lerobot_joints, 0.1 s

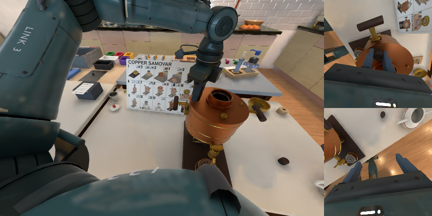R joints 117 76 -90 123 -70 108 57, 330 -320 282, 0 1 -100, -13 -99 -1, 98. L joints 123 15 -111 91 122 -80 138, 443 27 259, 0 0 -100, 95 -32 0, 25. Torso joints 314. Base. Head 22 45. Camera 105 30 505, 66 26 -70, 37 -93 0
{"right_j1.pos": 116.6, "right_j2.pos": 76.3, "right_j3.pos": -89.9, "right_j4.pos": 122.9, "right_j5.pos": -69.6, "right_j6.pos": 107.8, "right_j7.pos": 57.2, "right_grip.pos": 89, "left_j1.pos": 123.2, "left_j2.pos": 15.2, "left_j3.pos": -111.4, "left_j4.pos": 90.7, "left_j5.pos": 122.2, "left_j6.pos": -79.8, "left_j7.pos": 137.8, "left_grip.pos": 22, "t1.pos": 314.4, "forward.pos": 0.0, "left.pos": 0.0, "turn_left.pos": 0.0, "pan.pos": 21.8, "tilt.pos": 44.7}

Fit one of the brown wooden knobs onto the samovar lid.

{"right_j1.pos": 116.5, "right_j2.pos": 76.3, "right_j3.pos": -89.9, "right_j4.pos": 122.8, "right_j5.pos": -69.7, "right_j6.pos": 107.8, "right_j7.pos": 57.1, "right_grip.pos": 89, "left_j1.pos": 123.0, "left_j2.pos": 15.1, "left_j3.pos": -111.5, "left_j4.pos": 90.7, "left_j5.pos": 122.0, "left_j6.pos": -79.6, "left_j7.pos": 137.9, "left_grip.pos": 11, "t1.pos": 314.4, "forward.pos": 0.0, "left.pos": -0.2, "turn_left.pos": 0.0, "pan.pos": 21.8, "tilt.pos": 44.7}
